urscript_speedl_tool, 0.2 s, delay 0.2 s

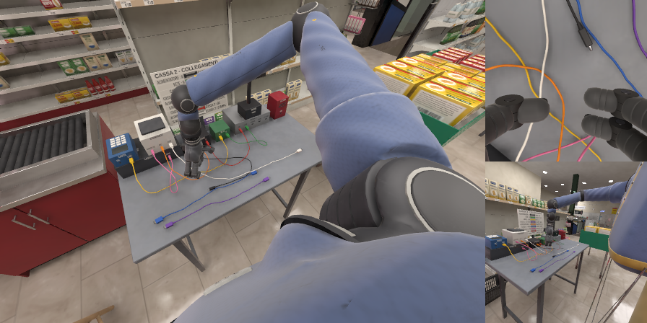R -214 673 515, -9 100 -2, -14 -3 -99, 32, tips 0 -28 159, 15 27 160, -15 27 160. Base. Head -36 50. Camera 785, 0 77 64, 100 0 0

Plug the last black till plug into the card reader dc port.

speedl(in_tool([0.114, 0.064, 0.087, -0.01, 0.00, -0.82]), a=5)
rq_move(201)
set_thumb([0.000, 0.000, 0.000])
set_index([0.000, 0.000, 0.000])
set_middle([0.000, 0.000, 0.000])
set_base([0.000, 0.000, 0.00])
set_head([0.00, 0.00])
